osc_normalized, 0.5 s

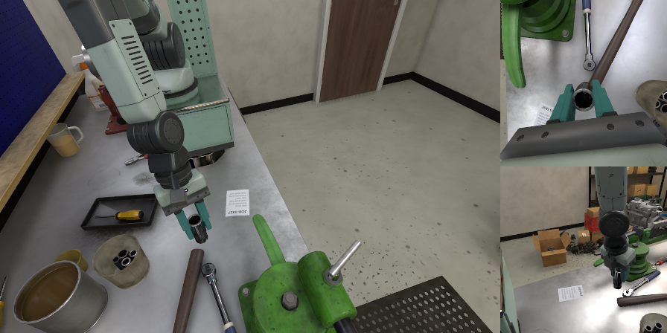R 435 -32 123, 29 8 -95, 29 -96 1, 32. Camera 767 34 570, -72 15 -67, 27 96 -8

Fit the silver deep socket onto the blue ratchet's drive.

[0.010, -0.010, -0.004, 0.001, 0.004, 0.003, 1.00]
